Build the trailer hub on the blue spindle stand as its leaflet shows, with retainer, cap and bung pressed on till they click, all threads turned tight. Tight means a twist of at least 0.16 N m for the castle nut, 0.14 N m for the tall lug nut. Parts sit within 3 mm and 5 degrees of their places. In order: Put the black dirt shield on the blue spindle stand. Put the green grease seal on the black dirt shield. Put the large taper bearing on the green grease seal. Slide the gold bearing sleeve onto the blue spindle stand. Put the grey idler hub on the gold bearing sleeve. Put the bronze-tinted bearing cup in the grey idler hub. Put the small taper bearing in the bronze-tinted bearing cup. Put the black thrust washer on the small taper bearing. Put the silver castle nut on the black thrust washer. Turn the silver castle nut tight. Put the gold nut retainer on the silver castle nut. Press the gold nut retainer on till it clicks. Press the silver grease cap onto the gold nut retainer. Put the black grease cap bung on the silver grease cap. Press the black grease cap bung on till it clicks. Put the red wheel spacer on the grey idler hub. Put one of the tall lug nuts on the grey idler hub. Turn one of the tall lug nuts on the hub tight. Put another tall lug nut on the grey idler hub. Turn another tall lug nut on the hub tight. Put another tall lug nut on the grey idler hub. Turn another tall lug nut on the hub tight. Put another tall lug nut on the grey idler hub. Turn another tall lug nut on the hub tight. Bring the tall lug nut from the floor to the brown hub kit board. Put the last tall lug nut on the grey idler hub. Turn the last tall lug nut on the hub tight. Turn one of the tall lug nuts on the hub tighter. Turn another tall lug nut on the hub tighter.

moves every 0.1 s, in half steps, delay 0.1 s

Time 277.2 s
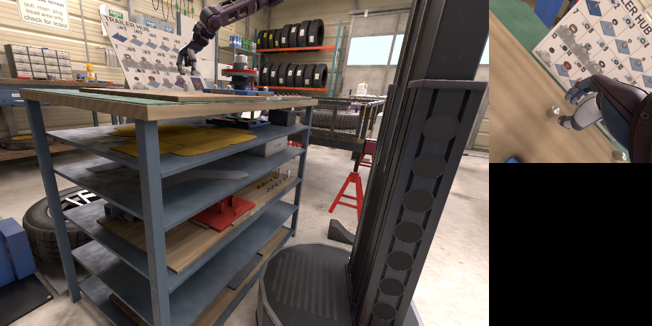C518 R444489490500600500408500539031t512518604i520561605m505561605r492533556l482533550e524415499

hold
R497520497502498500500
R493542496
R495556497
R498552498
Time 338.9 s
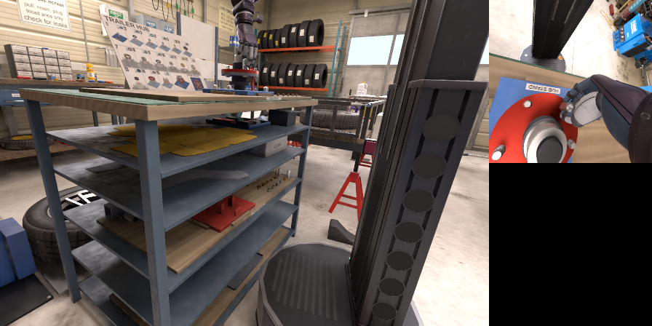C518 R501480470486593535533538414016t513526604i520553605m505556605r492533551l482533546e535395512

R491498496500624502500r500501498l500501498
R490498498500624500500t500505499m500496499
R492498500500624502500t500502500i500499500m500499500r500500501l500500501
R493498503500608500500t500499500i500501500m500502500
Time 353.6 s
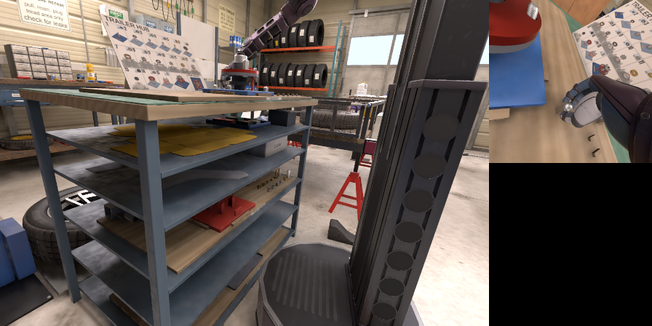C518 R483500525500600500404500471012t512526604i521552605m505549605r492533550l482533546e552417510

Rr500500498l500501498
hold
hold
Rr500501499l500501499
hold
hold
hold
Rr499501499
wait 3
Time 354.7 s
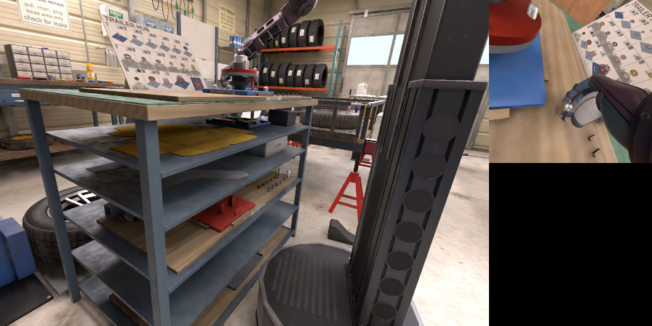C518 R483500525500600500404500471012t512526604i521552605m505549605r491535547l482535543e552417510

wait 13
R500492498
R501468494e516468530
R507438487502496500500t503512497i498491497m500497499r500501500e529444553
R522420466500484500500t503513496e546426563
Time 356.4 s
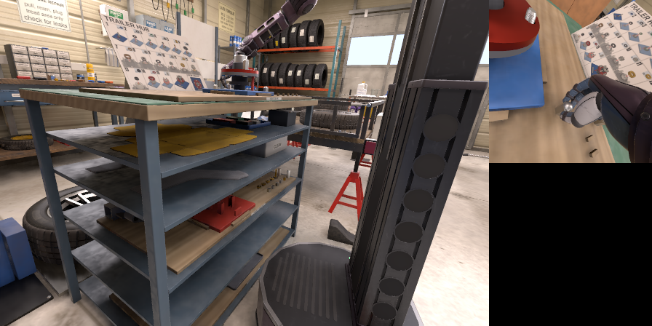C518 R482497525500600500404500471012t512526604i521552605m505549605r491535547l482535543e553416512

R537418443500472500500t503514495i497489496m500496498e553426557
R547422422498468500500t503516495m500495498e551430548
R551426415500470500500t503517494i498488496e549436539
R549430416500486500500i498488496e542436532
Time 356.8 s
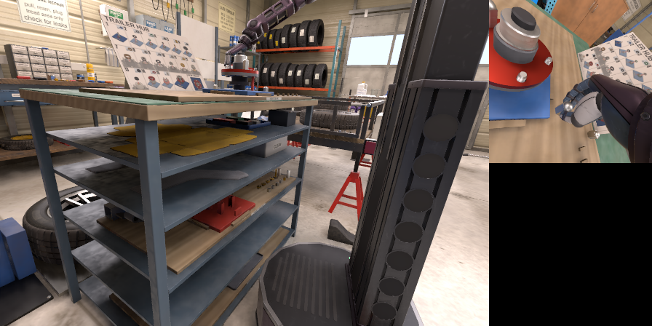C518 R489482514500600501410500456012t513526604i520552605m505549605r491536547l482535543e562402523

R546436420498502500500e535438526
R539448433498522498500e535458518
R530466447498532498500e537488510
R518488465498534500500e533518501
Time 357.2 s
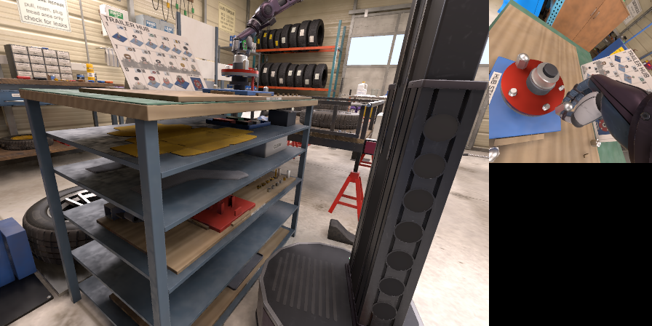C518 R497472501500600501409501459011t513526604i520552606m505549605r491536547l482535543e569391528

R511506476498526502500e521526496
R507510485500516502500e511518496
R502504492
R499500496500502500500
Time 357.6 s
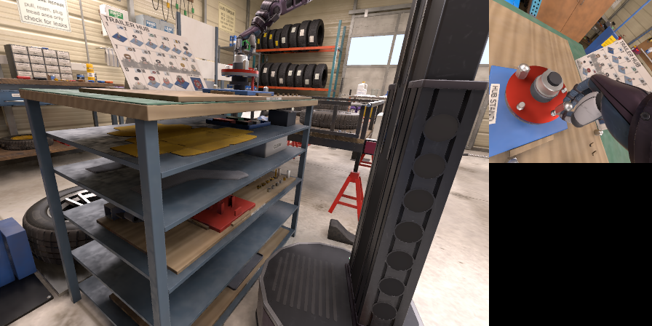C518 R499472497500600500403500474011t513526604i520552606m505549605r491536547l482535543e574394528

hold
Rt502516495
hold
hold
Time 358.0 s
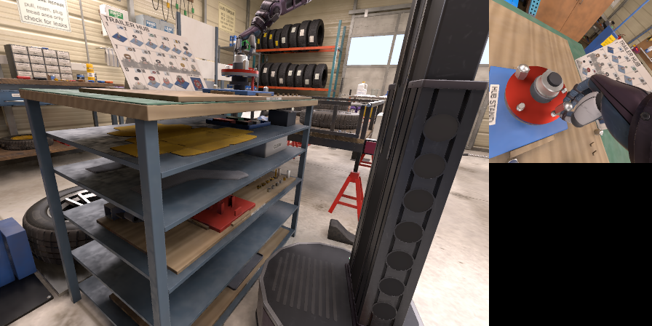C518 R499472497500600500403500474012t513526604i520552606m505549605r491536547l482535543e573394528

hold
R500500498
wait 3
R500500498
R500504500
R500512500
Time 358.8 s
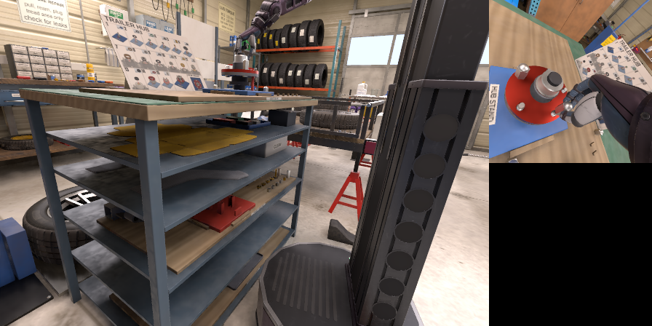C518 R499472497500600500403500474012t513526604i520552606m505549605r491536547l482535543e573394528

R500518498
R500522498
R500522498t501511497i498490497m500498500
R500516498
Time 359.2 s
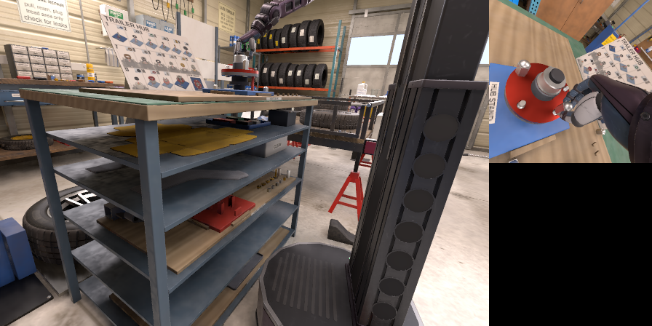C518 R499475498500600500403500474012t513526604i520552606m505549605r491536547l482535543e573396527

Rm500498499
Rt502513496
Rt502514495i499489496m500497498
Rt502516494m500496498
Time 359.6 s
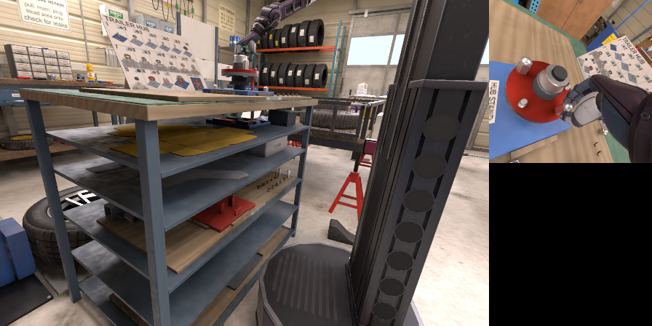C518 R499477498500600500403500474012t512526604i519552606m505549605r491536547l482535543e572397527

R503502497500518498500t502517494i498488495
R503504497500554498500
R502502498500588498500
R502502498502612500500
